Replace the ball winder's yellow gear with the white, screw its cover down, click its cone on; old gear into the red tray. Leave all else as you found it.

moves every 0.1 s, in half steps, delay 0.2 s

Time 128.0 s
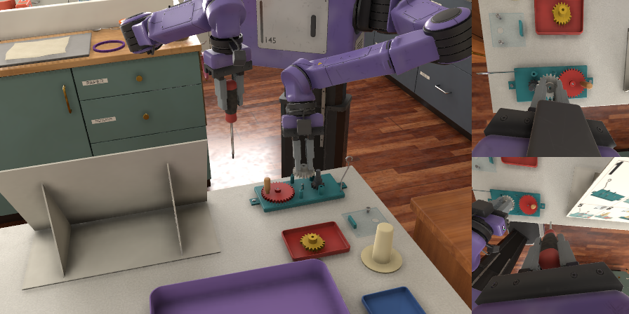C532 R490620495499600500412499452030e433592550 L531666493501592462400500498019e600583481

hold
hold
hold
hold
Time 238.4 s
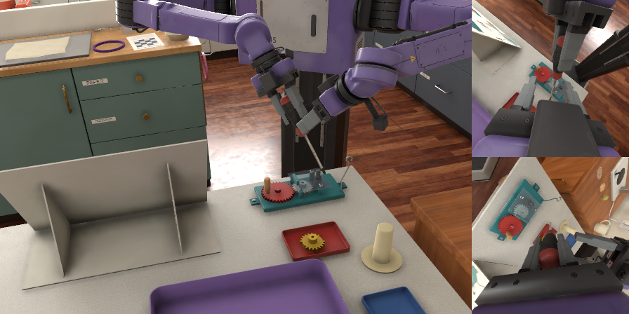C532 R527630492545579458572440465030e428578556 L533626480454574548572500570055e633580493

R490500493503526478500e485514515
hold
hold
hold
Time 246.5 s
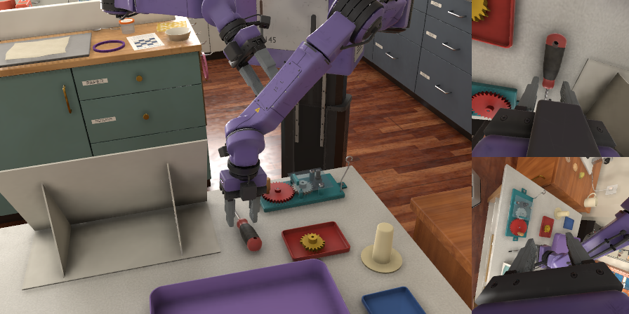C532 R512612503549571450550430449060e416574577 L494675463492600497405491469054e558569492

L607426489502504498500
L620446468502506496500e601446489
L628464450502508494500e603470483
L630476439502508494500e602484481
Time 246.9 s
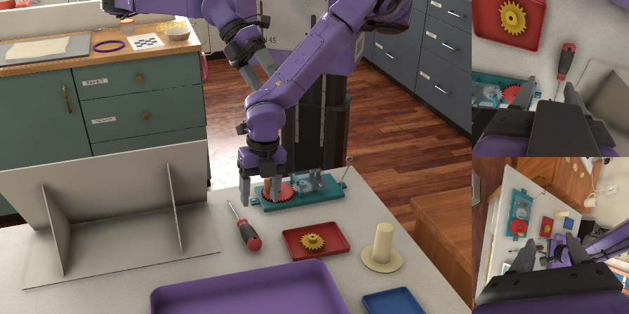C532 R512612503549571450550430449060e416574577 L508663462492600497405491471060e571555492

L633482435502508494500e599492485
L631482435502508494500e597496488
L631482435502508494500e593502492
L629480434502508494500e590504496
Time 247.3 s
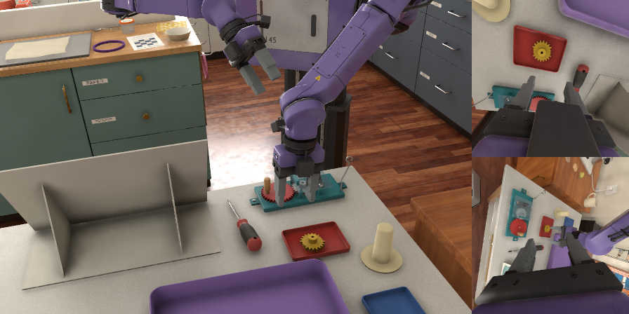C532 R512612503549571450550430449060e416574577 L527659453494600498403494475060e586553490

L631482433500508494500e586508500
L629482434500508494500e582510501
L626484438500508494500e576512503
L616482442500508494500e566514504
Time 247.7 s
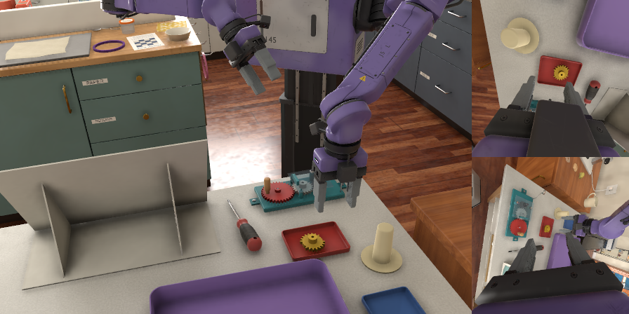C532 R512612503549571450550430449060e416574577 L547657443497600499402497479060e600554489

L597486452500506494500
L573490463500506496500
L544494477
L523496487500502498500
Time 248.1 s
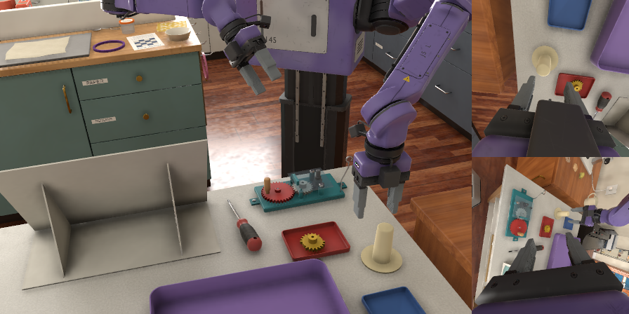C532 R512612503549571450550430449060e416574577 L563654435499600499401499483060e610556490

hold
hold
hold
L502522500500500500495
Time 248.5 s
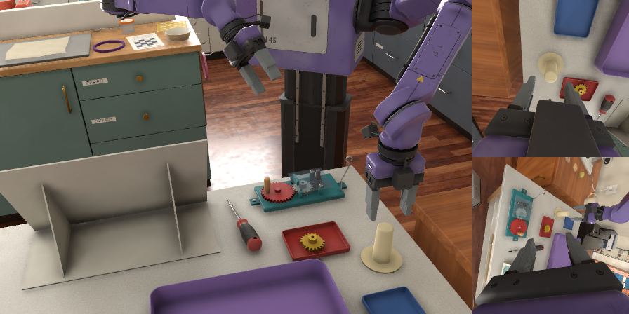C532 R512612503549571450550430449060e416574577 L566654433500600500401500484060e611556490

L504546500
L506574500
L504588498
L502582498e483542479
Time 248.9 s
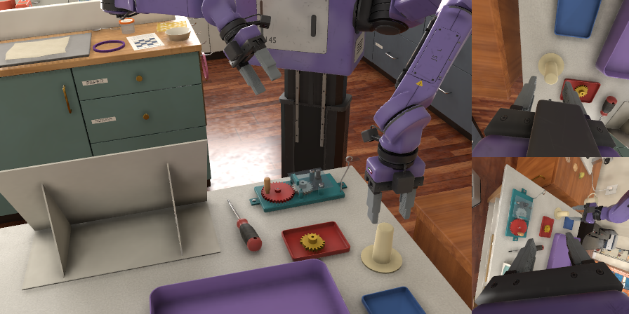C532 R512612503549571450550430449060e416574577 L567659433500600500401500484055e610558489

L500568500500498500500e487540481
L500552502
L500540502
L500526500500500500500
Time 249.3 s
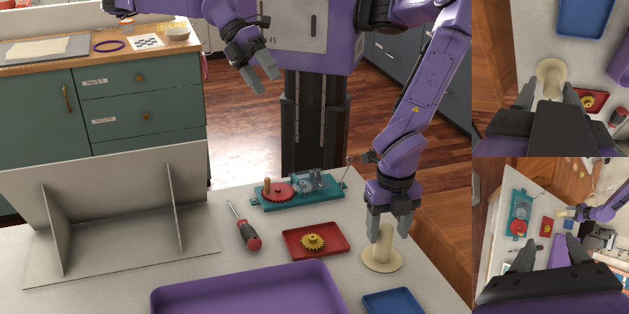C532 R512612503549571450550430449060e416574577 L567670433500600500401500483055e607564486

hold
hold
L500502500500500500460
L500500500500500500460
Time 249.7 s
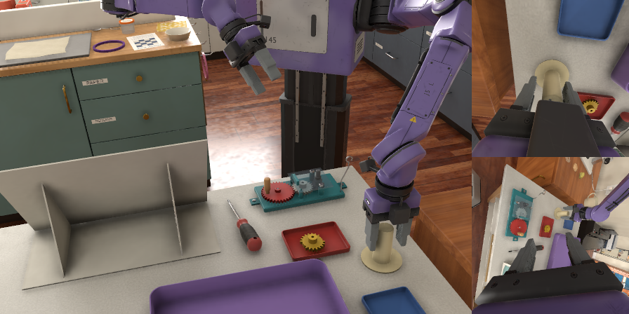C532 R512612503549571450550430449060e416574577 L567674433500600500401500483055e606566485

L500500500500500500460
L500500500500500500490
L500500500500500500490
L500500500500500500490
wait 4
L500476504
L495452512500502500500
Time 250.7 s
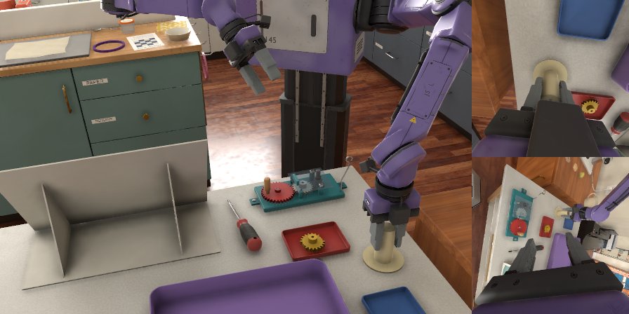C532 R512612503549571450550430449060e416574577 L567674433500600500401500483034e606567485

L483430541500504500500
L471424572500508500500
L461424602500510500500e519424539
L456426615500512500500e517424545
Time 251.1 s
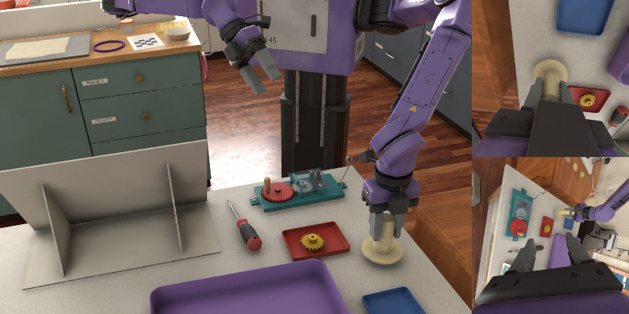C532 R512612502549571450550430449060e416574577 L565666437500600500401500485034e608560488

L454428621502512498500e513426547
L454428623502514498500e507428549
L454428623502514498500e503432550
L454430625502514500500e501434552
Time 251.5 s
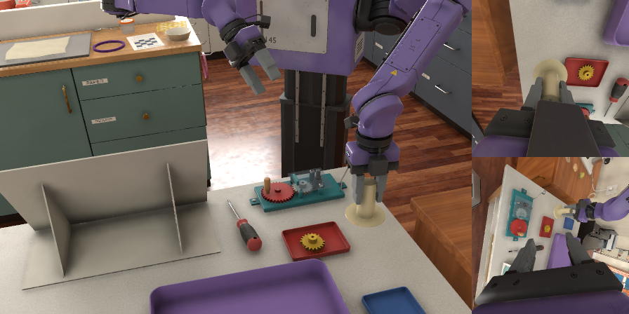C532 R512612503549571450550430449060e416574577 L558655454500600499400500491034e611548495

L452430625502512500500e499440552
L451434627502512500500e495444552
L449448631502514500500e485450547
L449468631502514498500e473456538
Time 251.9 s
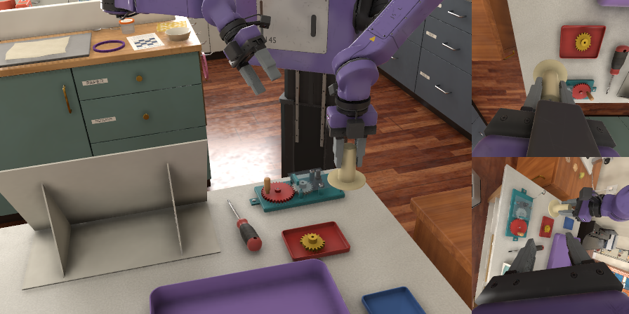C532 R512612503549571450550430449060e416574577 L551644473500600500400500498034e611538503

L454504621502514498500e454470521
L461538604500512500500e438484502
L473566572e433500485
L483578545
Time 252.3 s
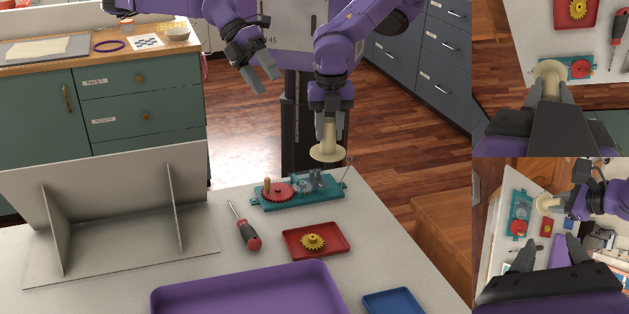C532 R512612503549571450550430449060e416574577 L543642491501600500400501505034e605532508

L493576522
L497566510
L500544504
L500524502
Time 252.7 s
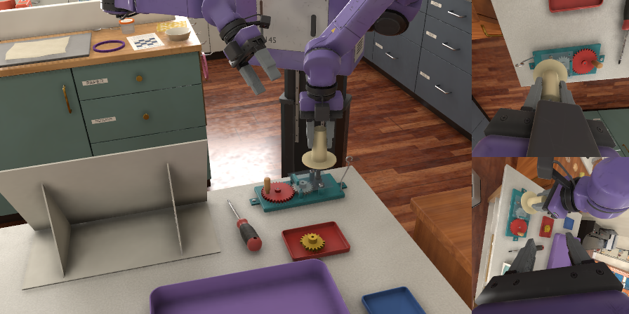C532 R512612503549571450550430449060e416574577 L541653497500600500400500507034e595534504

L500508502500500500500
hold
hold
L500500500
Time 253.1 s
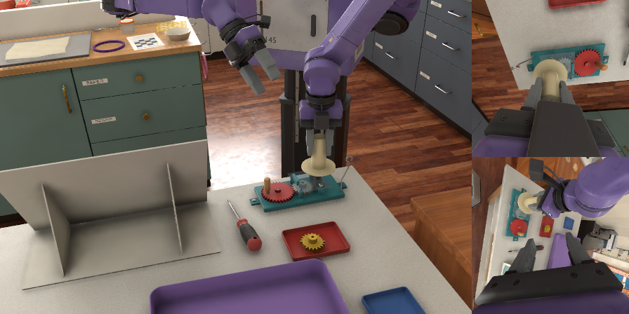C532 R512612503549571450550430449060e416574577 L541656497500600500400500507034e592535503

hold
hold
L500500500
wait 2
L500502498
L500506496
L500510494
L500512496
L500514496
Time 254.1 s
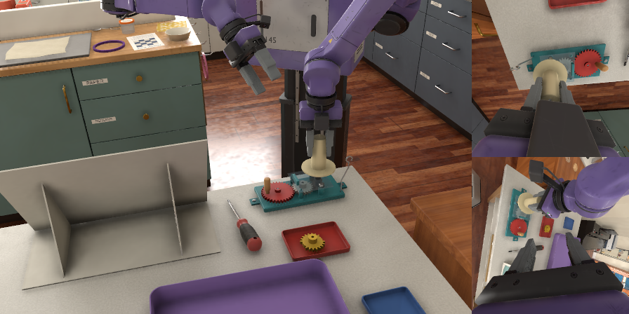C532 R512612503549571450550430449060e416574577 L541657497500600500400500507034e592535503

L500514498
L500514500
L500514500
L500514500
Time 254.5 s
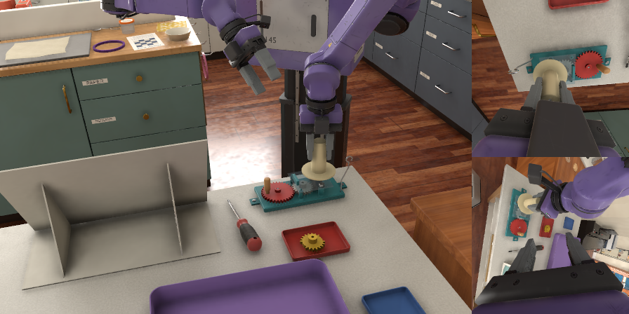C532 R512612503549571450550430449060e416574577 L541659496500600500400500507034e590536502

L500514500
L500514500
L500514500e493510491
L500516500
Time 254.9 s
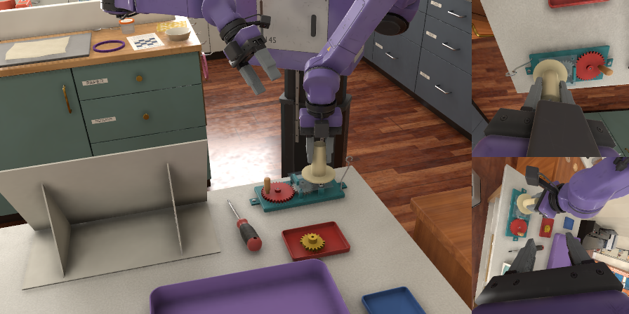C532 R512612503549571450550430449060e416574577 L541661496500600500400500507034e588537501

L500516500
L500518500
L500524500
L500526500
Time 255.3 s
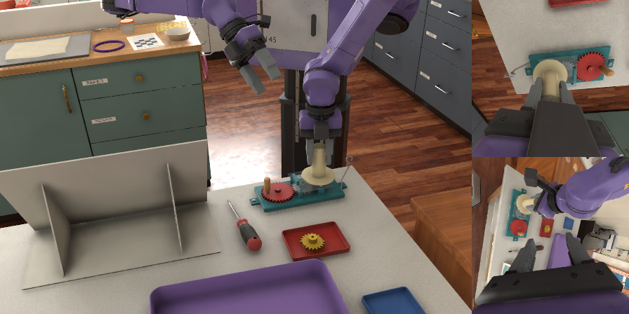C532 R512612503549571450550430449060e416574577 L541662496500600500400500507034e588538500

hold
L500502498
hold
hold
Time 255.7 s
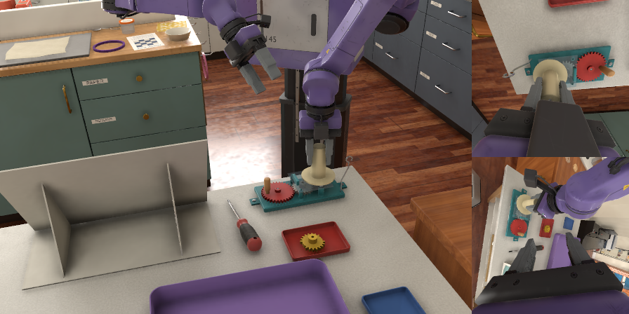C532 R512612503549571449550430449060e416574577 L541662496500600499400500507034e587538500

hold
hold
hold
L502498500
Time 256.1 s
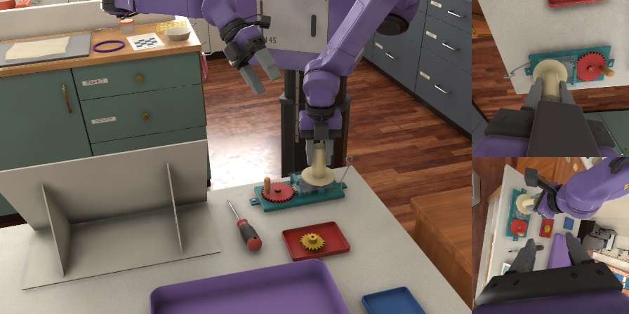C532 R512612503549571450550430449060e416574577 L541662496500600500400500507034e588538500

L502494500
hold
hold
hold
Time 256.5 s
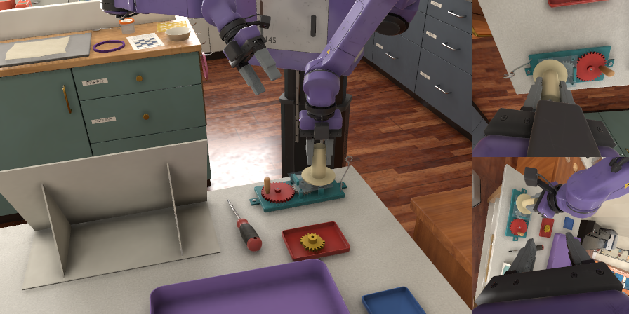C532 R512612503549571450550430449060e416574577 L541662496500600500400500507034e588538501

L500500500500500500500
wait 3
L500500500500500500526
hold
hold
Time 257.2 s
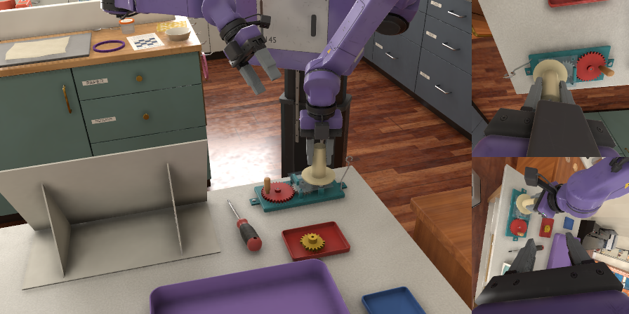C532 R512612503549571450550430449060e416574577 L541662496500600500400500507034e588538501

hold
L500498502
L502482502
L502460502
L502432500
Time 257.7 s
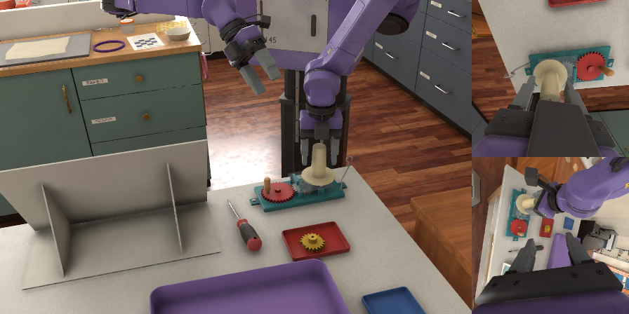C532 R512612503549571450550430449060e416574577 L541662496500600500400500507060e589537501

L500410500498502500500e568470535
L500400500
L500400500
L500414500
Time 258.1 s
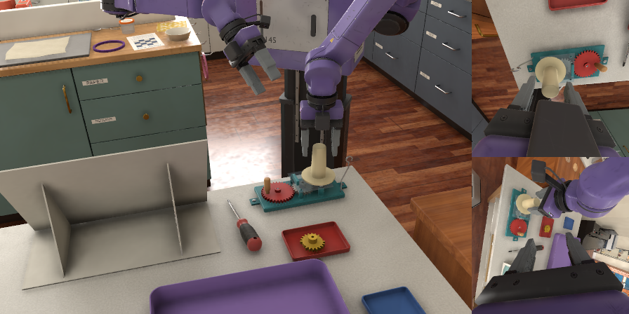C532 R512612503549571450550430449060e416574577 L541652496500600500400500507060e597533506

L500434500
L500458502
hold
hold
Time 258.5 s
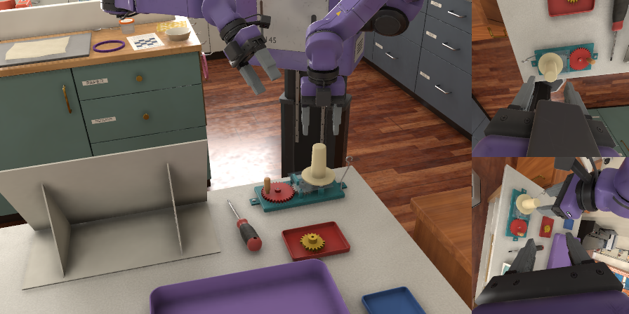C532 R512612503549571450550430449060e416574577 L541639496500600499400500508060e605530511

hold
hold
hold
hold
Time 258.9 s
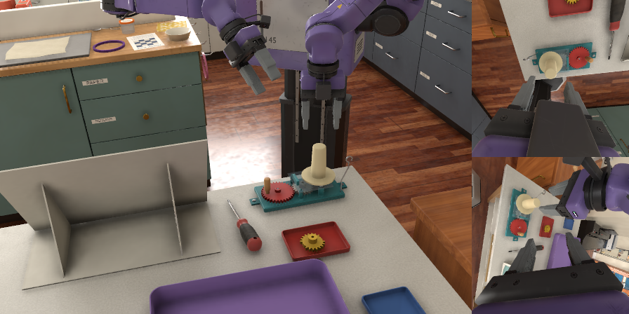C532 R512612503549571450550430449060e416574577 L541637496500600499400500508060e605530511

hold
hold
hold
hold
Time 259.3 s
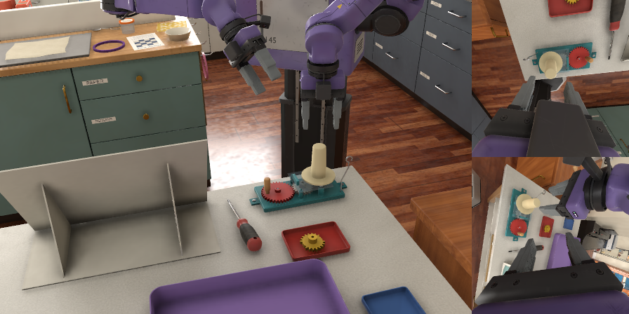C532 R512612503549571450550430449060e416574577 L541637496500600499400500508060e605530511

hold
hold
hold
hold
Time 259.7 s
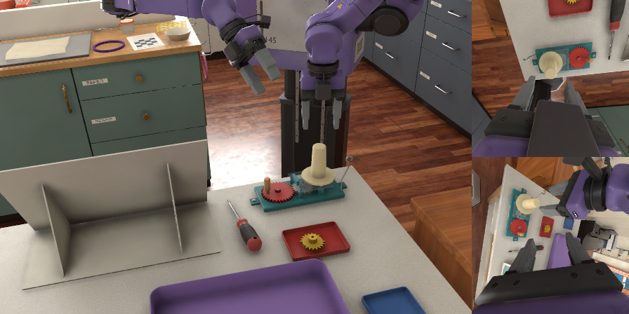C532 R512612503549571450550430449060e416574577 L541637496500600499400500508060e605530511

done
